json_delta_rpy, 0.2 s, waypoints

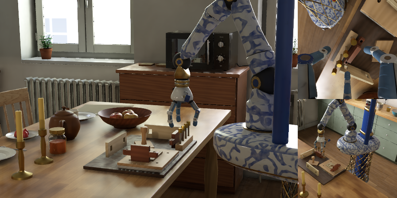R 426 -5 119, 0 0 -100, 95 30 0, 93, tips 0 -55 147, 47 27 147, -47 27 147. Base. Camera -652 1617 586, 60 -78 -19, -79 -61 -1

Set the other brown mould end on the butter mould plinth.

{"arm": {"position": {"x": 1.3, "y": 0.3, "z": -20.4}, "rotation": {"roll": 0.0, "pitch": -0.1, "yaw": 0.1}, "thumb": {"thumb_x": 0.0, "thumb_y": -0.2, "thumb_z": 0.0}, "index": {"index_x": 0.5, "index_y": 0.4, "index_z": 0.0}, "middle": {"middle_x": -0.5, "middle_y": -0.1, "middle_z": 0.0}}, "base": {"forward": 0.2, "left": 0.0, "turn_left": 0.0}}
